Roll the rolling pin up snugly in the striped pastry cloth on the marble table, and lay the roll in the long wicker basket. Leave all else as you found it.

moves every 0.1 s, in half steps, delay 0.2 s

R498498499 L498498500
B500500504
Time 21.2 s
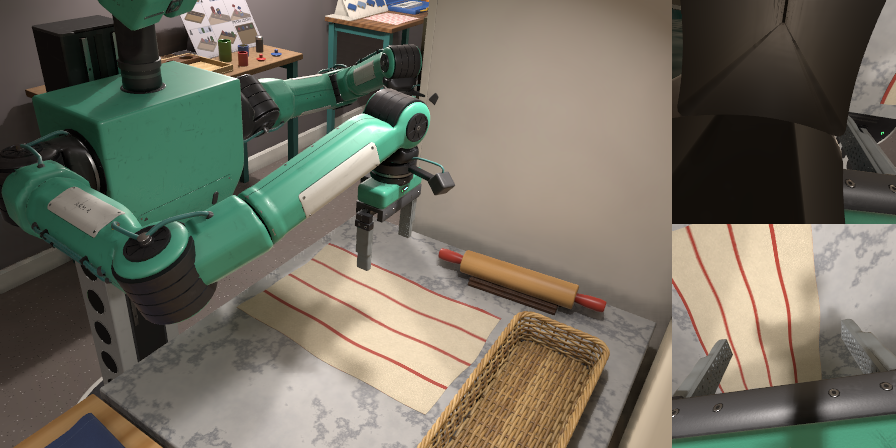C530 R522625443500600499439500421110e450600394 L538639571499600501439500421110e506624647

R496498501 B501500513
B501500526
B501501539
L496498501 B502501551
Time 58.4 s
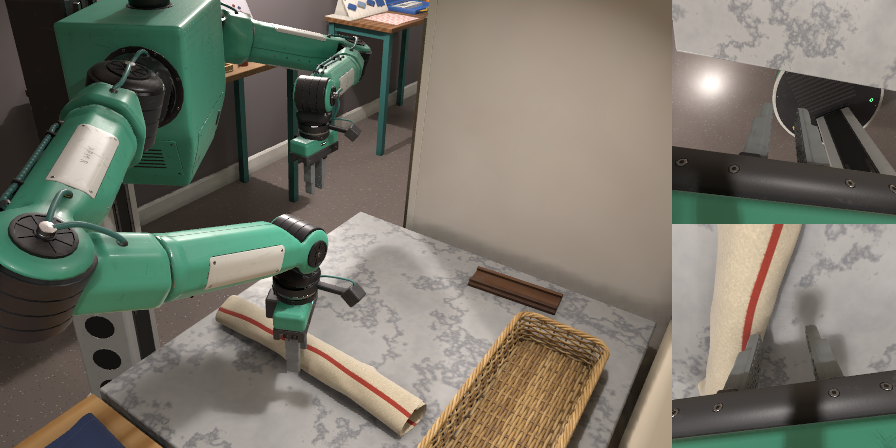C530 R488665425501600500482500402042e429578361 L491648540501600501439501421023e512599630

R522488530499534502500
R515490527500534500500e541502507
R506492525500534498500
R504492524500534500500
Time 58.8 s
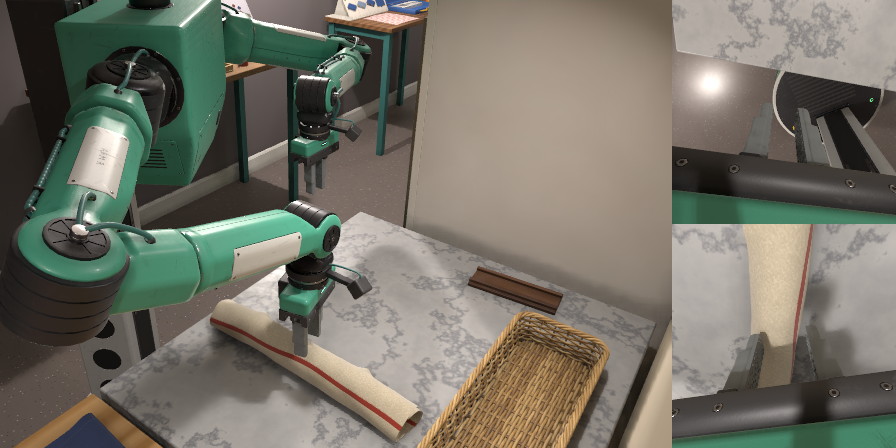C530 R492662431499600500458500409042e436580362 L491648540501600501439501421023e512599630

R501496522500532500500
R501498514500520500500
hold
hold
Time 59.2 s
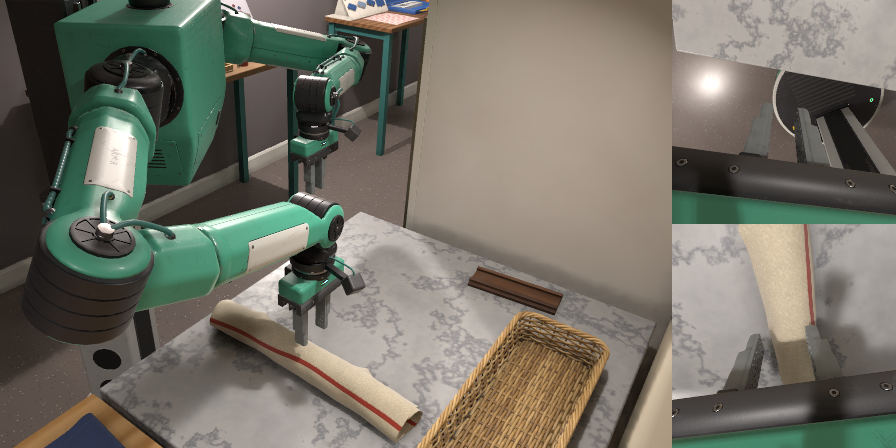C530 R493661436500600500437500422042e441580363 L491648540501600501439501421023e512599629

hold
R492510492500498500540
R488524484500496500540
R489532488500496500540
R495536497500498498525
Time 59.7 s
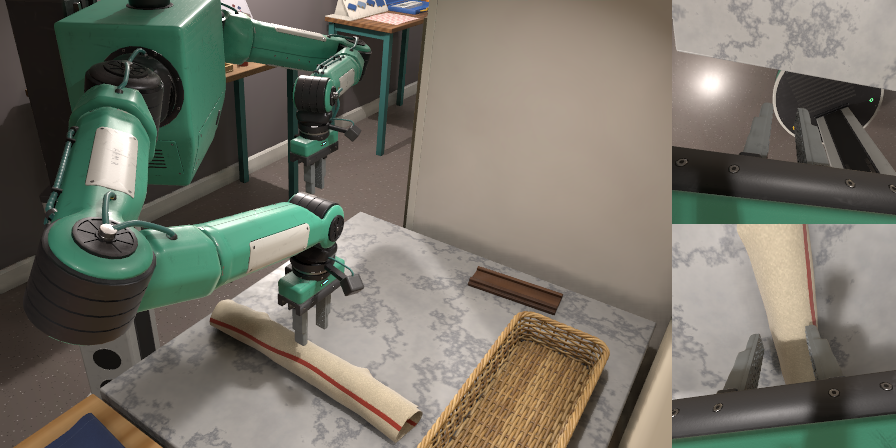C530 R493662435500600500437500422043e441580363 L491648540501600501439501421023e512599629

R499538502
R499536502
R499532502500500500500
R498526500
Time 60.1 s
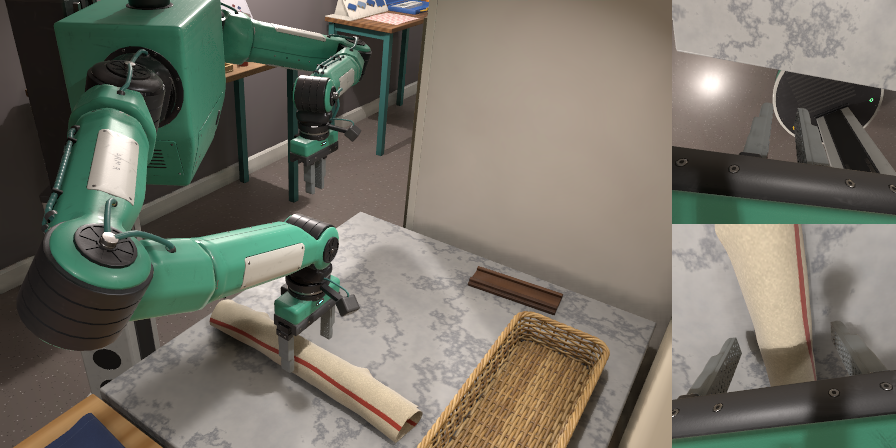C530 R492671433500600500438500421090e441582363 L491648540501600501439501421023e512599630

R498514500
R497504503
hold
hold
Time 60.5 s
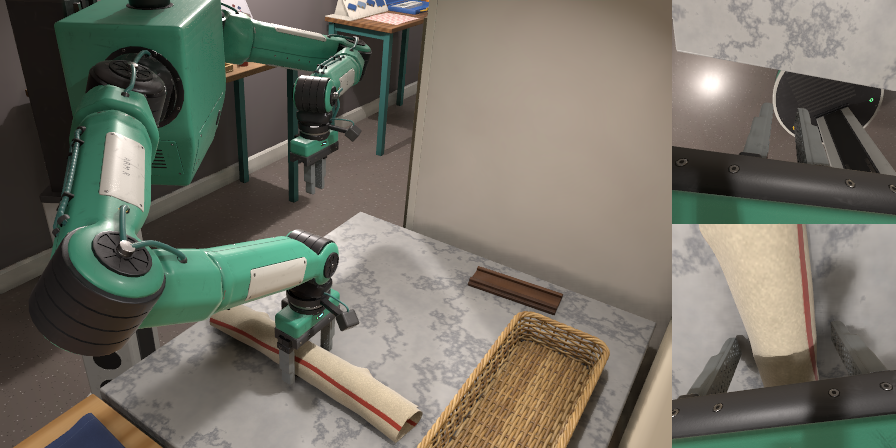C530 R492676433500600500438500421090e443584364 L491648540501600501439501421023e512599629

R498498500500500500460
R498498500500500500460
R499498502500500500460
R499498502500500500460
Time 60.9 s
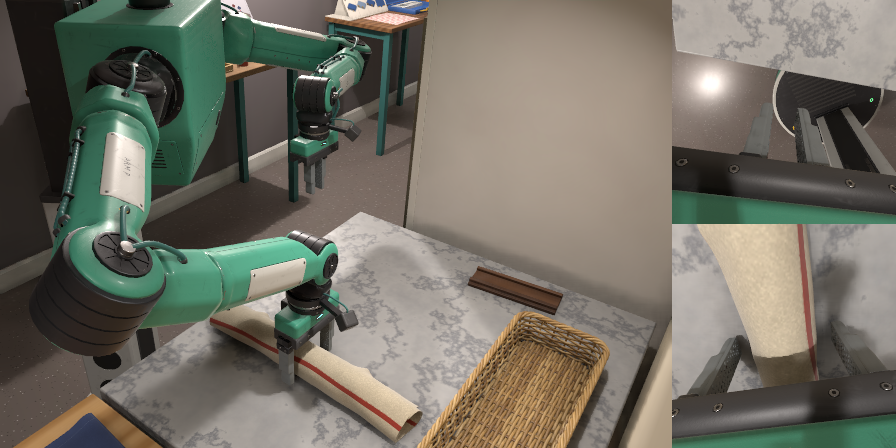C530 R492677433500600500438500421080e443584364 L491648540501600501439501421023e512599629

R499498502500500500490
R499498502500500500490
R499498502500500500490
hold
R500494500
R504476499500504500500
R508454498500512498500
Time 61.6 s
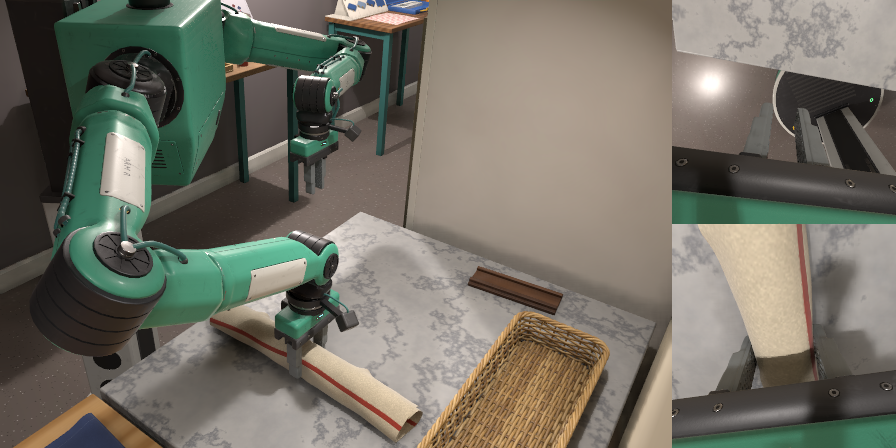C530 R492677433500600500438500421052e443584364 L491648540501600501439501421023e512599629

R516434496500522498500
R527420491500530500500
R538420487500532500500
R546430485500530500500
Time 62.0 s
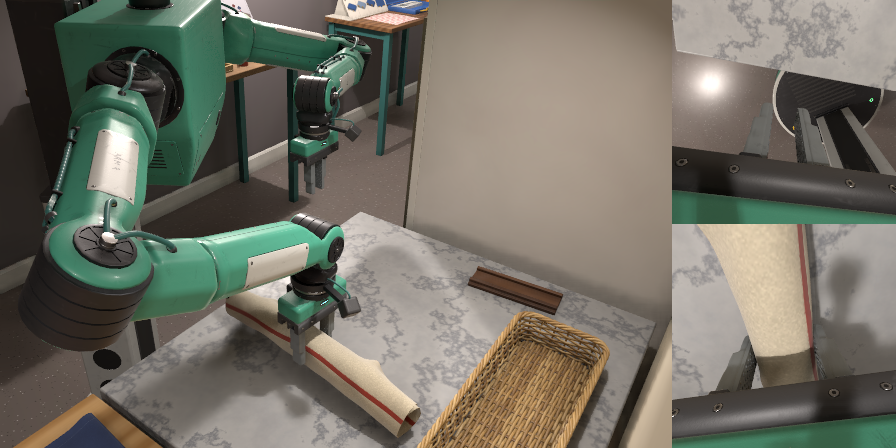C530 R495666432500600500429501429052e441582363 L491648540501600501439501421023e512599630

R546454485500530500500
R544476485500532500500e524490505
R551492481498534500500
R561496479498536500500
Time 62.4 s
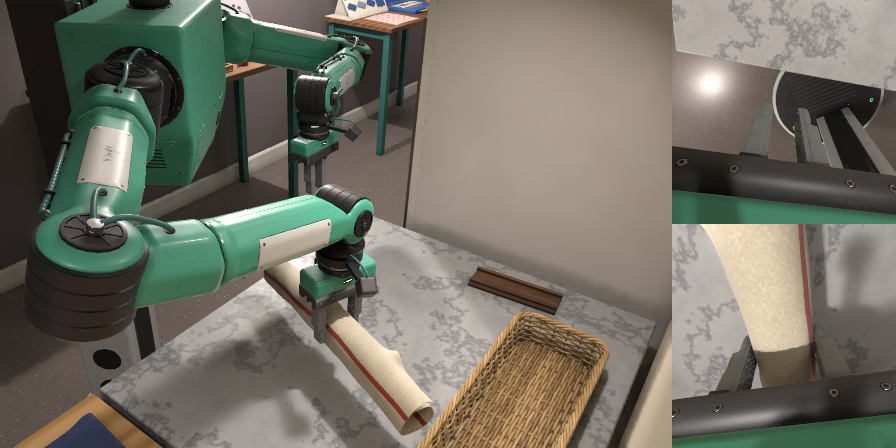C530 R504655428500600501415500448052e441579363 L491648540501600501439501421023e512599630

R564498476500536500500
R568498475500534498500
R568498475500534498500
R568498475500536498500
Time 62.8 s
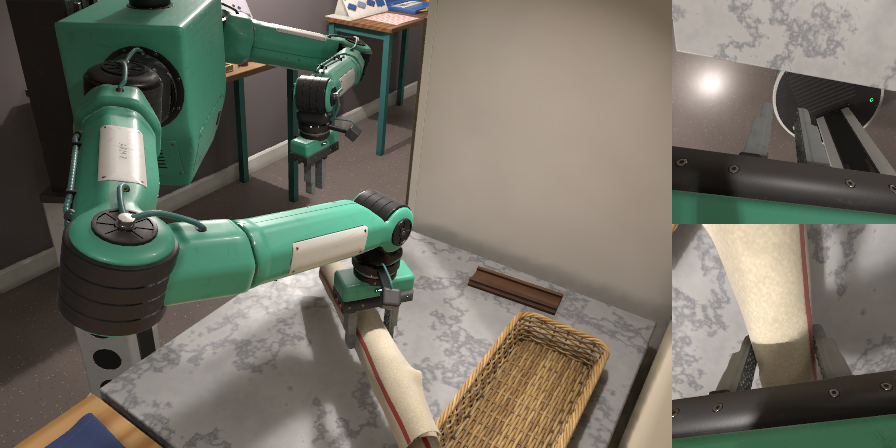C530 R518655423499600500404499472053e448579364 L491648540501600501439501421023e512599630

R568496475500536498500
R570496477500534498500
R568496475498534500500
R568496475498534500500
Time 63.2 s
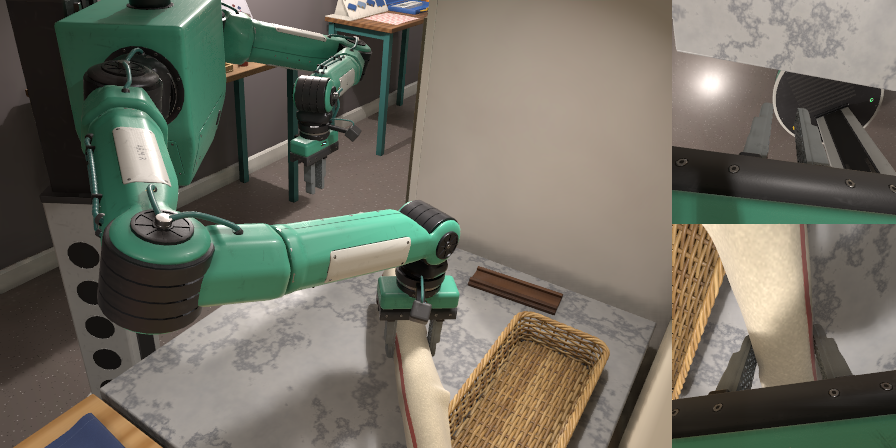C530 R534655417500600501400500499053e456580367 L491648540501600501439501421023e512599630

R568496475500534498500e549500523
R568496475500534498500
R568496475500536498500
R568498475500536498500
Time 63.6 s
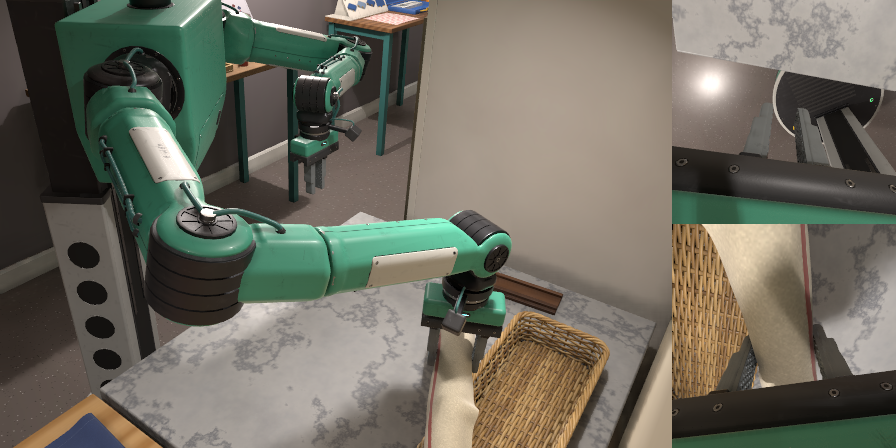C530 R549656411500600500403500524053e465581371 L491648540501600501439501421023e512598630

R568498475498534500500
R566496476498534500500
R557496480500528498500
R542496486500522498500
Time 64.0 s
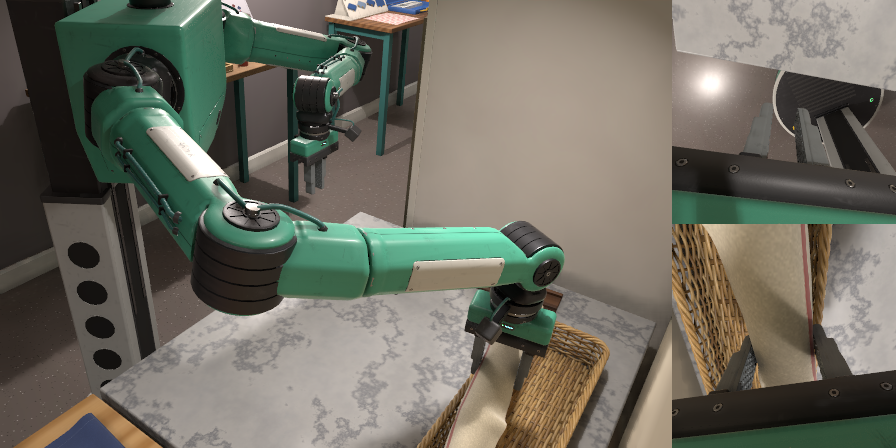C530 R564656405499600500413499549053e476583377 L491648540501600501439501421023e512598629

R521494493
hold
hold
hold
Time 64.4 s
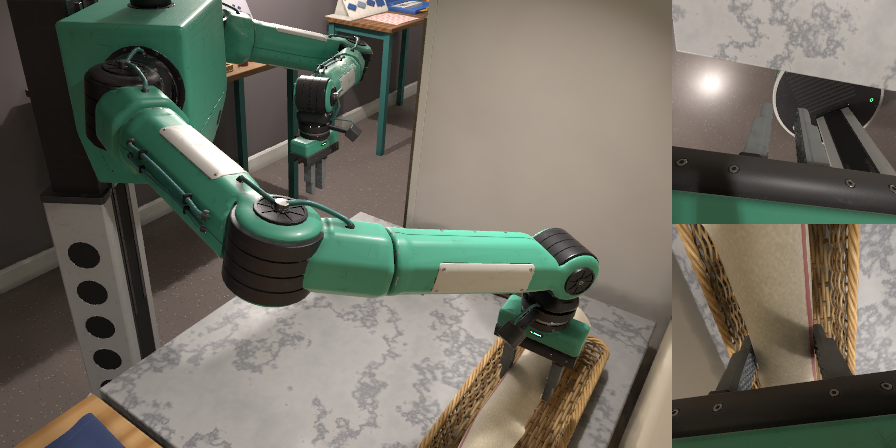C530 R572656402500600500420500560053e483584382 L491648540501600501439501421023e512598629

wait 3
R499494502
R499494502500502500500
hold
hold
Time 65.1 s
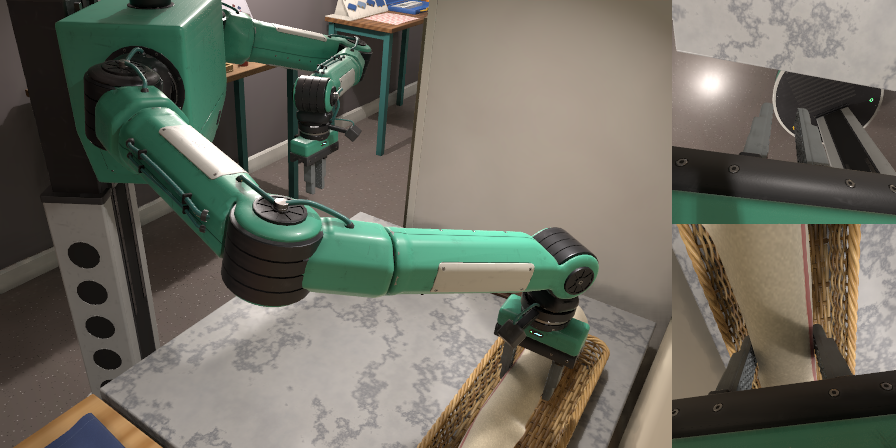C530 R572656402500600500420500560053e482584382 L491648540501600501439501421023e512598629

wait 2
R496516509
R497538513
R498552509
R499552504
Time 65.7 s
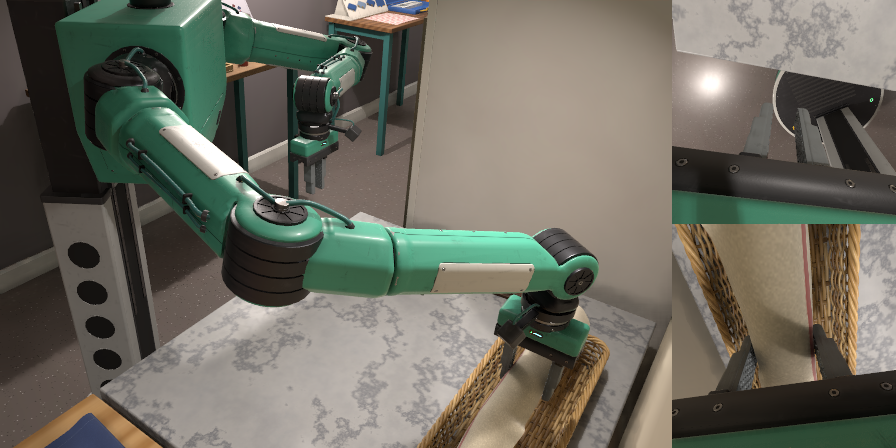C530 R572658403500600500421500561053e483584383 L491648540501600501439501421023e512598629

R500544500
R501534498
R505526497
R505520497
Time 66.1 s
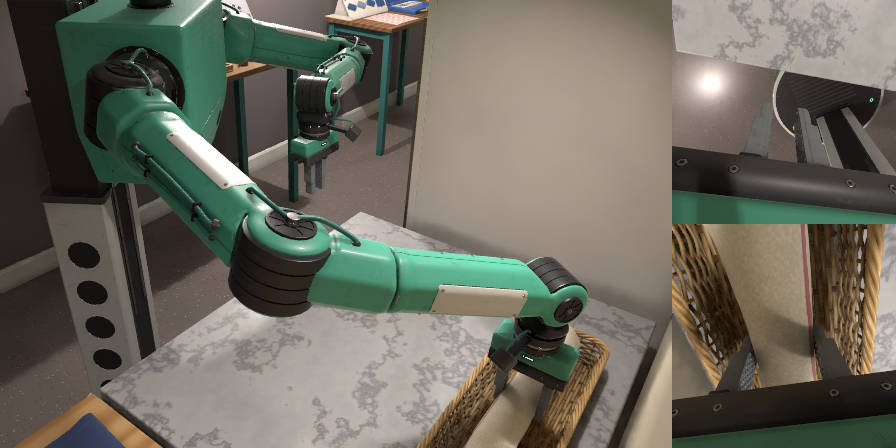C530 R572670404500600500421499561053e484590385 L491648540501600501439501421023e512598629

hold
R498498500
hold
R498498500
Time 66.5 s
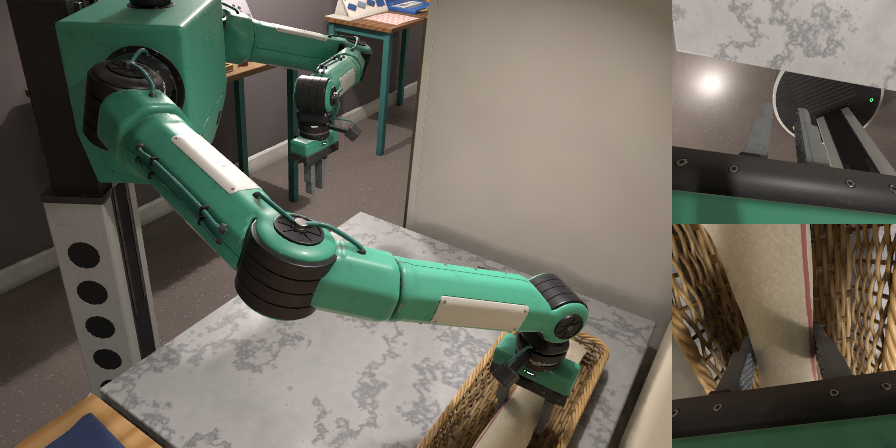C530 R574675403500600501421499561052e486592387 L491648540501600501439501421023e512598629

R498500500500502500519
hold
hold
hold
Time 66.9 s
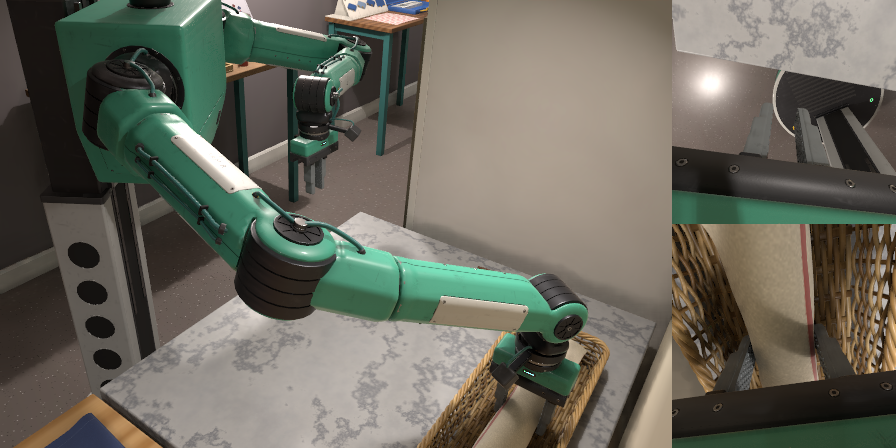C530 R574675403500600501421500561067e486592387 L491648540501600501439501421023e512598629

R499492502
R499474502e502484500
R499452502
R498438500
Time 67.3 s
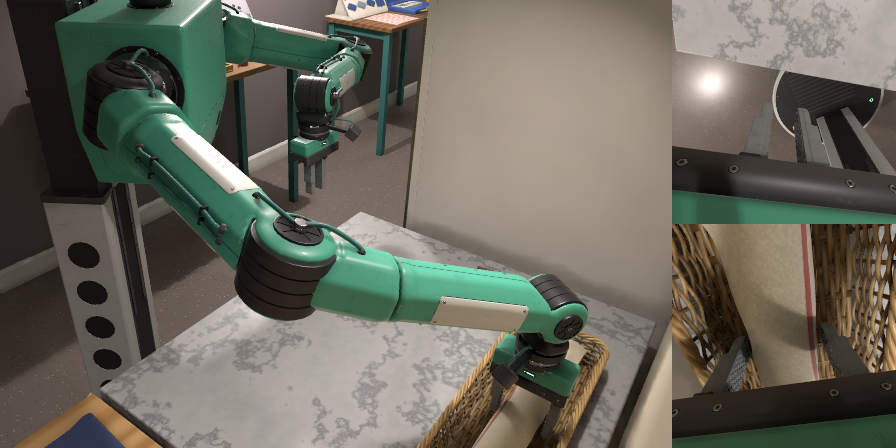C530 R574674403500600501421500561071e486592387 L491648540501600501439501421023e512598629

R494432501
R489428505
R482426509500496500500
R464428511500486500500
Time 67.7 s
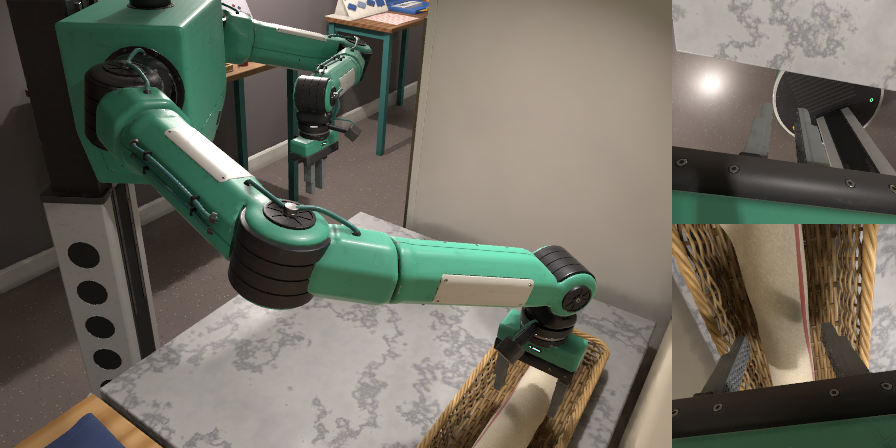C530 R573661403500600501421500561071e484586384 L491648540501600501439501421023e512599629

R446432515498476500500
R434430518498472500500
R431432521500472500500
R433436520500474502500
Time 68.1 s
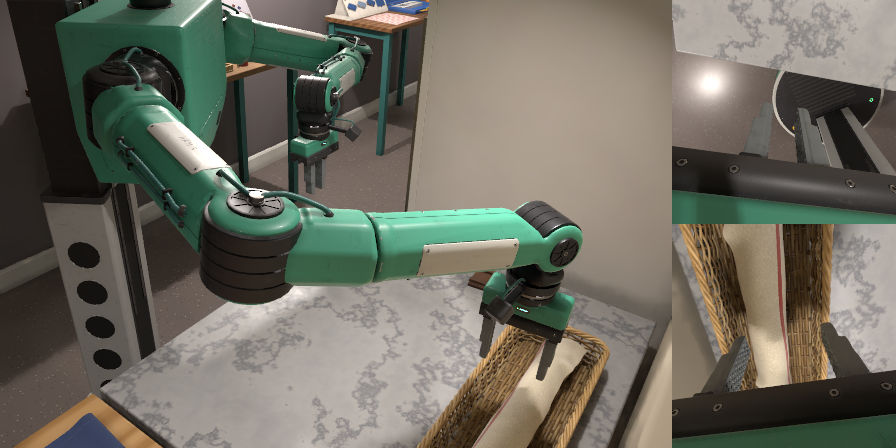C530 R565646405501600500414501551072e477580378 L491648540501600501439501421023e512599629

R436438518500474502500
R448452515500480502500
R464466511500486502500
R481482507
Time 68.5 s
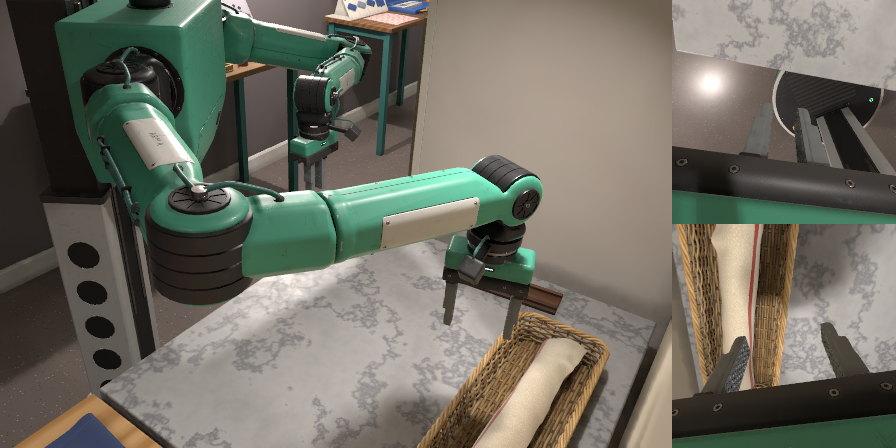C530 R551633409501600500406501534072e467575372 L491648540501600501439501421023e512599630

hold
hold
hold
hold
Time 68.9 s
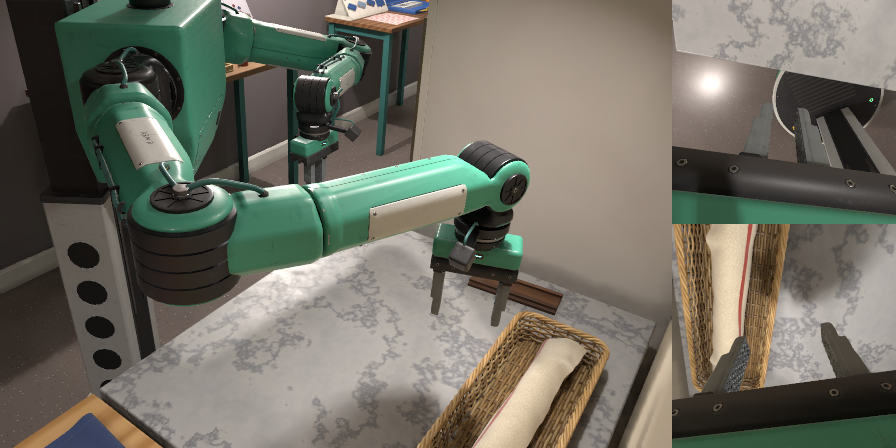C530 R548630409500600500404500530071e463574370 L491648540501600501439501421023e512599630

hold
hold
hold
hold
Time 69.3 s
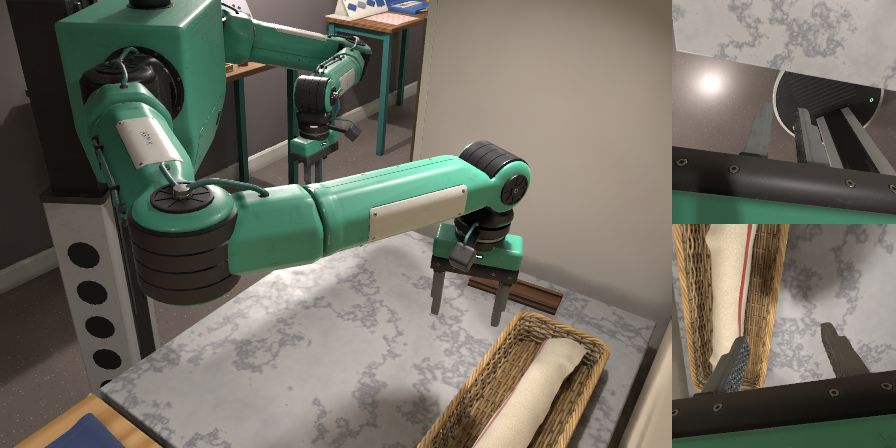C530 R548630409500600500405500530071e464574370 L491648540501600501439501421023e512599629

hold
hold
hold
hold
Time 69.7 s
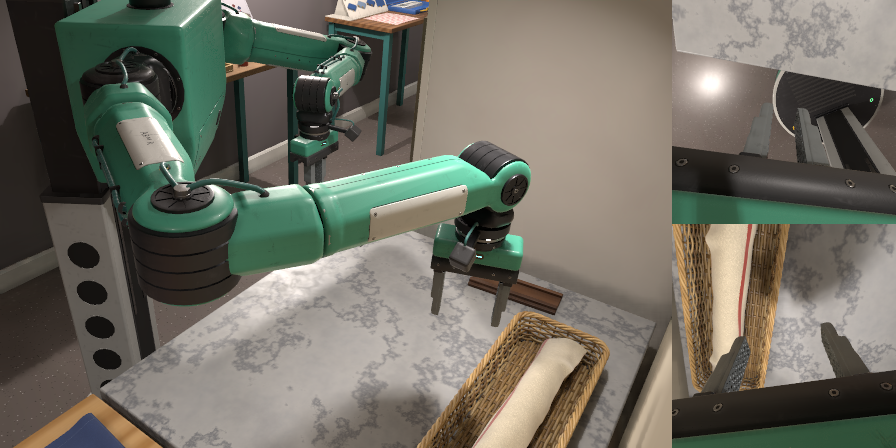C530 R548630409500600500405500530071e464574370 L491648540501600501439501421023e512599629

done
